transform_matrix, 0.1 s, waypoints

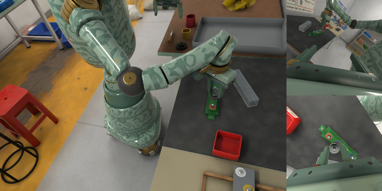R 508 -351 77, -1 1 -100, -70 72 1, 35. L 334 48 200, 7 -96 -28, -94 -16 31, 110. Base. Camera 398 -884 682, -20 64 -74, 98 10 -18
right matrix: -0.716 -0.698 -0.007 0.508 -0.698 0.716 0.005 -0.351 0.001 0.009 -1.000 0.077; gripper: 0.035
left matrix: 0.344 -0.937 0.065 0.334 -0.240 -0.155 -0.958 0.048 0.908 0.314 -0.278 0.200; gripper: 0.110
base: 0.000 0.000 0.000

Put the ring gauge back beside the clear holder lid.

right matrix: -0.774 -0.633 -0.007 0.523 -0.633 0.774 0.006 -0.306 0.001 0.009 -1.000 0.082; gripper: 0.025
left matrix: 0.344 -0.937 0.065 0.334 -0.240 -0.155 -0.958 0.048 0.908 0.314 -0.278 0.199
base: 0.000 -0.001 0.001
